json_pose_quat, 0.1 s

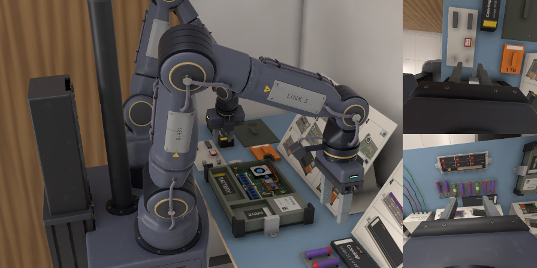R 375 -341 243, 0 0 -100, 0 100 0, 60. L 321 277 107, 0 36 -93, 100 0 0, 35. Base. Camera -84 -1099 845, 21 87 -45, 97 -25 -3
{"right": {"position": [0.375, -0.341, 0.243], "rotation": [0.001, -0.001, 1.000, 0.002], "gripper": 0.060}, "left": {"position": [0.321, 0.277, 0.107], "rotation": [0.129, -0.694, -0.697, -0.129], "gripper": 0.035}, "base": [0.000, 0.000, 0.000]}

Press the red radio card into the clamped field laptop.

{"left": {"position": [0.316, 0.327, 0.097], "rotation": [0.156, -0.689, -0.690, -0.156]}}
